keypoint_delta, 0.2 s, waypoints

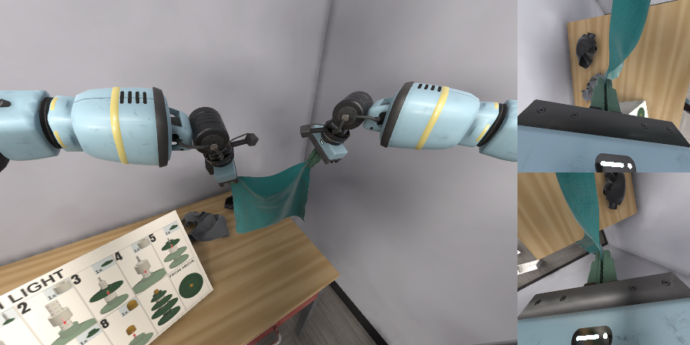R 171 296 486, -23 90 36, -32 -42 85, 2. L -77 314 418, 11 90 42, 23 39 -89, 2. Base. Head -6 34. Camera 1452, 0 57 82, 100 0 0

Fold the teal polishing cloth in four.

R508523507492495509498498502 L505506505481496512484498503 B500500500 E503500
